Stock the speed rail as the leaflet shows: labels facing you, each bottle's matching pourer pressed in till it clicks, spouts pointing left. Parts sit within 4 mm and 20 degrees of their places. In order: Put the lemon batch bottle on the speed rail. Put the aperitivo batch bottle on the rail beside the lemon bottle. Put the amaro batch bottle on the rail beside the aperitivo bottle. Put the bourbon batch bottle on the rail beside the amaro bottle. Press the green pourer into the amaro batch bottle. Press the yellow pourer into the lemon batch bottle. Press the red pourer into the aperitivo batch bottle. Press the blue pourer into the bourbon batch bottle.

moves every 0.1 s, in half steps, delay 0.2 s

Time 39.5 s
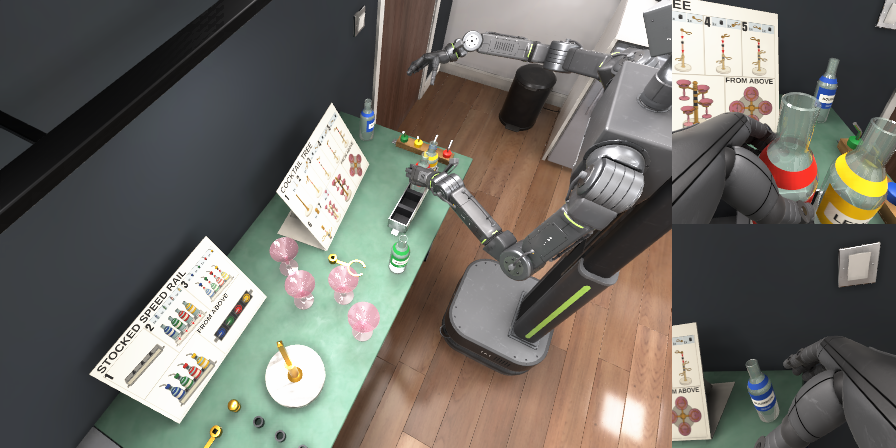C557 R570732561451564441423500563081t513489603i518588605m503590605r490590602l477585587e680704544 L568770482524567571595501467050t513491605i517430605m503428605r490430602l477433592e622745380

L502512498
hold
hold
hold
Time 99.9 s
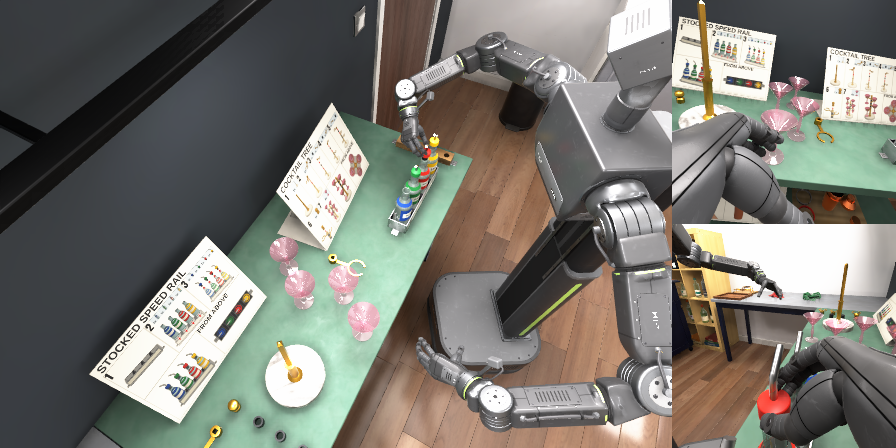C557 R566744482556572460454487412022t513520605i520553605m505556605r492536547l482535543e618693536 L559750324514564576598500483081t513511603i517411604m503410605r490410602l476412586e647705292

hold
R502512500t502519495i499495499m499487495
R502522500t503529489i498490497m499483492l500500501
R504530502496500502500t503532487i498488496m499481491
R504528502492500506500t503533486i498486495m500480490
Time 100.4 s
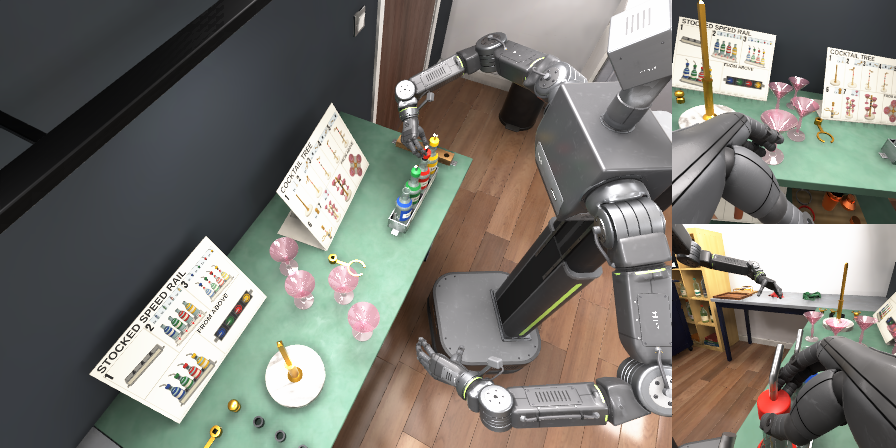C557 R566745482556572460454487412022t513520605i520553605m505556606r492536547l482535543e618694536 L559750324514564576598500483081t513511603i517411604m503410605r490410602l476412586e647705292

R504526502490500505500m500479490
R504524502492500506500t502532487l500500499
R504524502t500532486
R504526500498500502500t500532487i497483494m497481492
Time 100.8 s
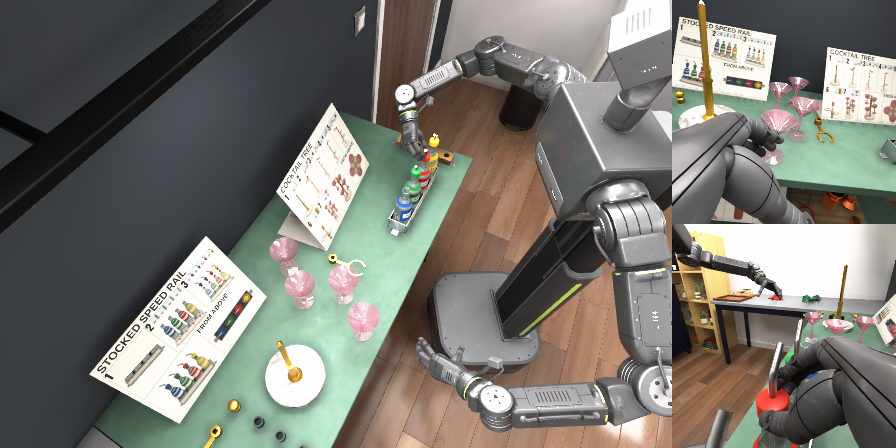C557 R566749482555572456454482413021t516521604i521553605m508556606r492536547l482535543e618696535 L559750324513564576598500483081t513511603i517411604m503410605r490410602l476412586e647705292

hold
hold
hold
hold
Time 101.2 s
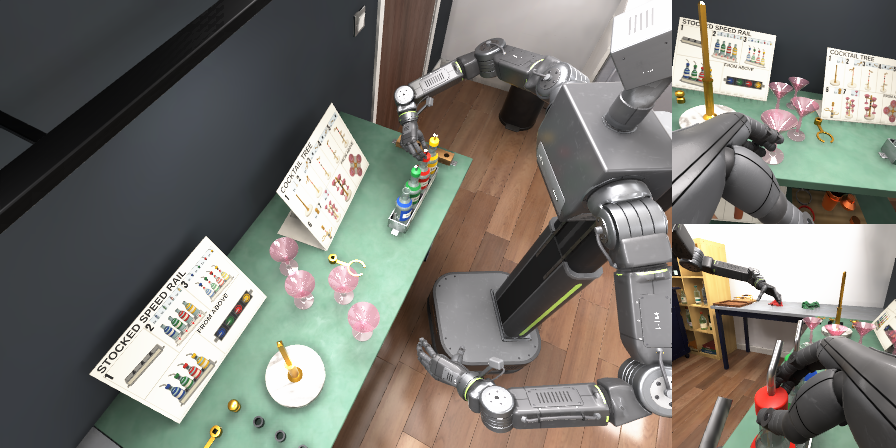C557 R566750482554571455454480414021t518522604i523554605m509557606r492536547l481535542e618697535 L559750324513564576598500483081t513511603i517411604m503410605r490410602l476412586e647705292

R504510500502500500500t498524491i496488496m497485494
R502500500500500500500t499509498i498496499m498495499
R502498500t500499500i500501500m500501500
R502498500i500501500
Rt500498500i500502500m501502500
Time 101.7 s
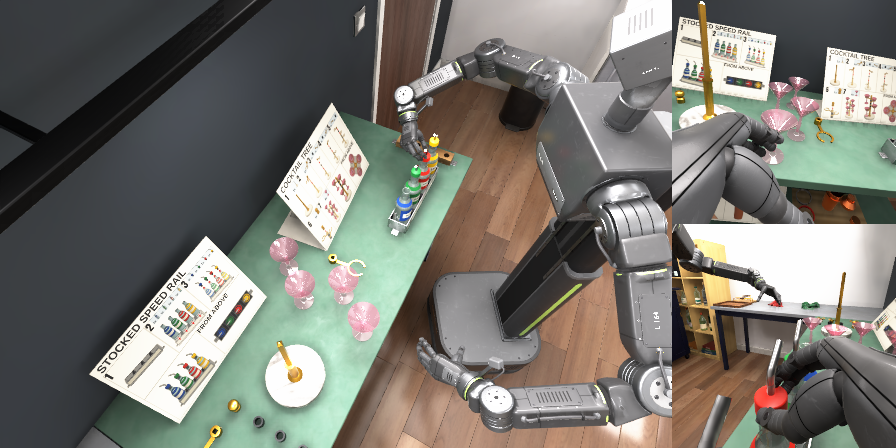C557 R566749482554571454454479414022t518521604i523554606m508557606r492536547l481535542e618697535 L559750324513564576598500483081t513511603i517411604m503410605r490410602l476412586e647706292

R500496502t500498500i500502500m501502500
R491490512500502502500t499495500i500507500m500505499r500499501l500500501
R477486525500510500500t496490500i499514499m498509499l501498502
R459502550502534500500t496487500i499516500m498513499r500498505l500499503
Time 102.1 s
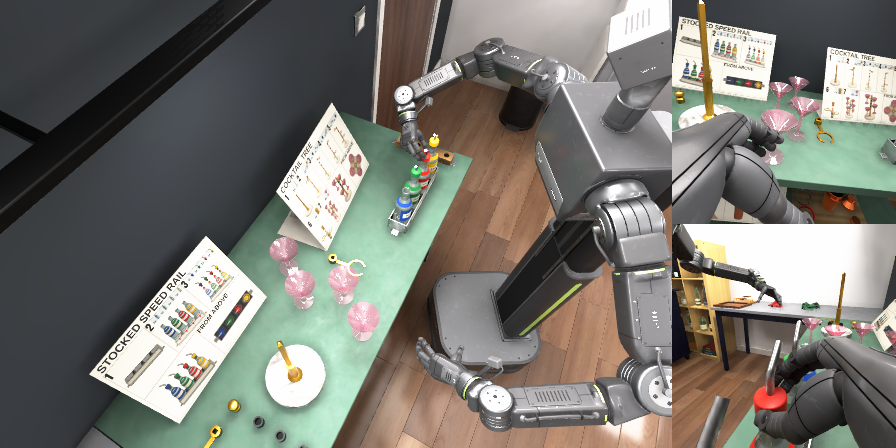C557 R566749482554571454454479414026t519519604i523556606m509559606r492536547l481535542e618697535 L559750324514564576598500483081t513511603i517411604m503410605r490410602l476412586e647705292

R446528569502558500500t496491500i497511500m497510500r500499503l501499505
R444550583502580498500t497495500r500499506l501499505e529492512
R447564587502592498500l500500503e539498512
R453566586502598498500r500500504e554506511
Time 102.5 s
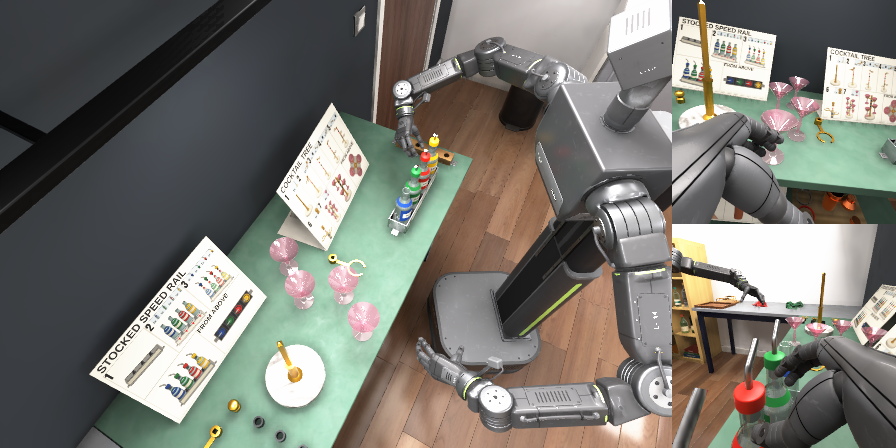C557 R560749488547571448442480421052t515507605i522572606m507571605r492534550l482534546e619696535 L559750324514564576598500483081t513511603i517411604m503410605r490410602l476412586e647705292

R462562582502600496500r500500502l500500501e564512509
R472552577500600496500e574514508
R480542569500600496500l501499501e578514506
R493532562498600496500e594520499
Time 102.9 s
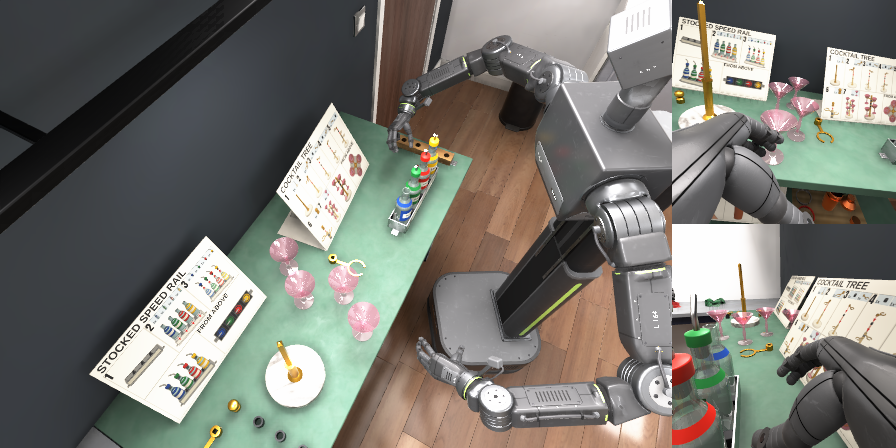C557 R551759501516571431411481459055t513506605i520573605m506573606r492534555l482533549e626696537 L559750324513564576598500483081t513511603i517411604m503410605r490410602l476412586e647705292

R505522556496600496500e607528492
R521510551496600496500e619536480
R538502546496600498500
R554492539496600500500
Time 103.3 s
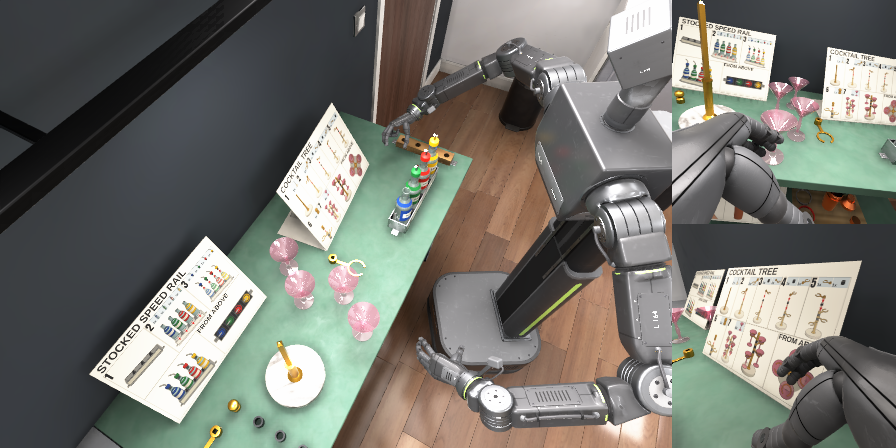C557 R547766512476570432403484518055t513506605i520573605m505573606r492534555l482533550e644701537 L559750324514564576598500483081t513511603i517411604m503410605r490410602l476412586e647705292

R572490534498600500500
R593490525498600498500
R611492518498602498500e631552411
R632494509498602496500e634562383
